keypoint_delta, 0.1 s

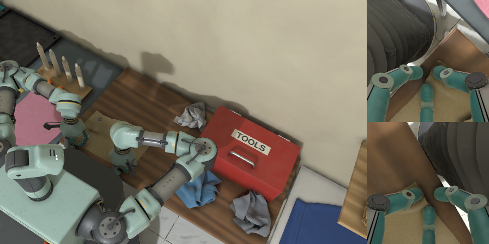R -126 1215 503, -8 99 -12, -100 -8 0, 23, tips 0 -18 146, 16 10 146, -18 12 147. L -325 1214 606, -6 98 -18, -65 10 76, 20, tips 0 17 147, 14 -8 147, -17 -12 147. Base. Camera 1232, 9 85 52, 99 -10 0

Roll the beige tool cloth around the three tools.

R501502501492498500510500500t500504500i496498500m505496499 L501502502505499490492501507t500495500i495503499m505505499 B500500500
